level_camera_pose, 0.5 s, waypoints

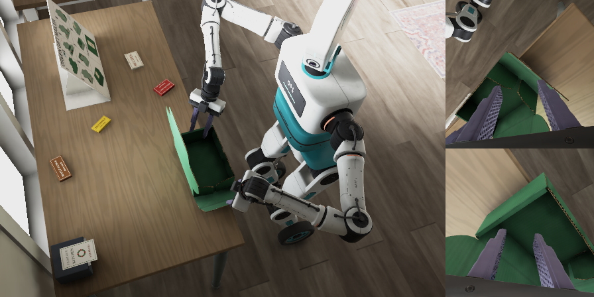R -14 1395 946, -21 93 -30, 89 5 -45, 46. L 118 1345 653, -18 91 37, -37 28 -88, 59. Base. Camera 1514, 5 85 53, 100 -6 0
R496849487479593470589505455046 L529836413482591537463528412059 B500500500

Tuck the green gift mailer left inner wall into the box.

R501849483498596471600503505058 L532842398469576557507562422056
